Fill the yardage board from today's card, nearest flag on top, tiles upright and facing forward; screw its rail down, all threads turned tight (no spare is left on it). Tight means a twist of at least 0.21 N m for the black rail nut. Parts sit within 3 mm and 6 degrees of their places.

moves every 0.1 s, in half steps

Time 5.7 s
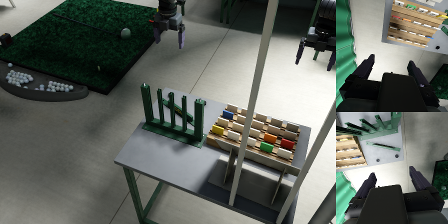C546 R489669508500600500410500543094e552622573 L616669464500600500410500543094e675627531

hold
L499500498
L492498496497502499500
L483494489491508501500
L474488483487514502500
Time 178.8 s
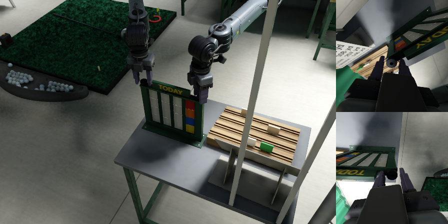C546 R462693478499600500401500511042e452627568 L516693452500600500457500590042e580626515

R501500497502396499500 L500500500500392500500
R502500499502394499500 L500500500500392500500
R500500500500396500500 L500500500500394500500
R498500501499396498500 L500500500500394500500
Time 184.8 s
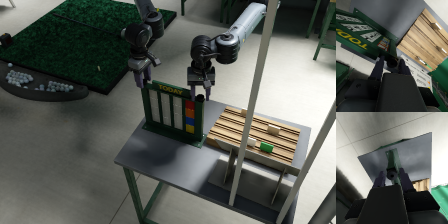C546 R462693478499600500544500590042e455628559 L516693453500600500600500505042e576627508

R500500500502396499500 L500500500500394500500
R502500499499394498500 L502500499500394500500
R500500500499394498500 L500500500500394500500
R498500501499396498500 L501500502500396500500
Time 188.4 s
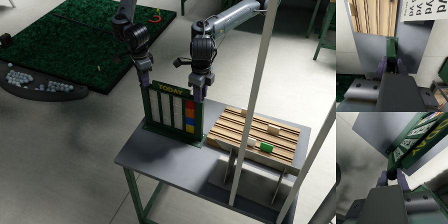C546 R462693478500600500536500407028e452628562 L516693452500600500437500422029e576627511

R498500501500606500500 L500502500500608500500
R498500501500606500500 L500502500500606500500
R498500501500606500500 L500502500500606500500
R498500501500606500500 L500502500500608500500
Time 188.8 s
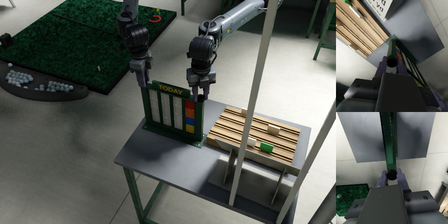C546 R462693478500600500458500409028e452628566 L517693453500600500400500492029e580626513

R498500501500606500500 L499502498500606500500
R498500501500606500500 L499502498500606500500
R498500501500606500500 L497502499498606501500
R498500501500606500500 L497502499498606501500
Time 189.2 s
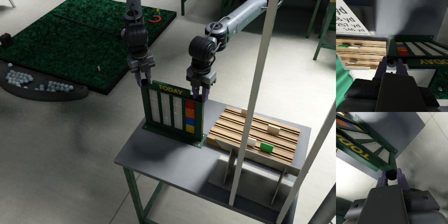C546 R462693478500600500405500468028e452627567 L517693452500600500425500566029e581626515

R498500501500606500500 L497502499500608500500
R499500503500604500500 L497502499500606500500
R499500503500604500500 L497502499500606500500
R499500503500606500500 L497502499500606500500
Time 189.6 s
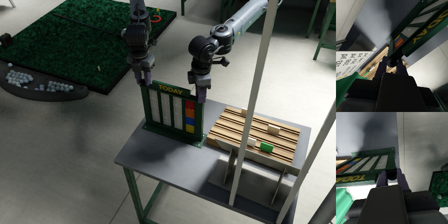C546 R462693478500600500411500546028e452627567 L517693452500600500496500600029e580626515

R501500502500606500500 L498502501500606500500
R501500502500604500500 L498502501500606500500
R501500502500604500500 L497502502500606500500
R501500502500606500500 L497502502500606500500
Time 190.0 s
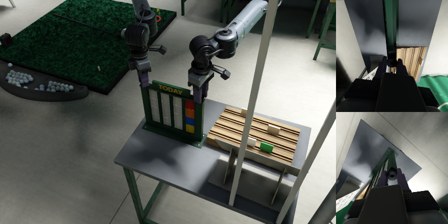C546 R462694478500600500472500596028e452628565 L517693452500600500569500572029e579627513

R501500502500606500500 L497502502500606500500
R500500500500604500500 L497502502500606500500
R500500500500604500500 L497502502500606500500
R500500500500604500500 L499502503500604500500
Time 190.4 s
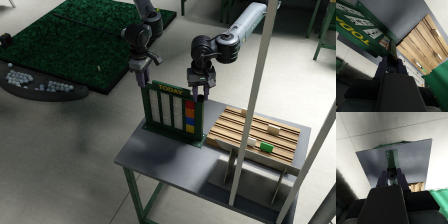C546 R462694478500600500550500587028e454628560 L516693452500600500600500500029e576627509

R500500500500598500514 L499502503500598500513
R500500500499560498500 L499502503500562500500e497500488
R500500500499520498500
hold
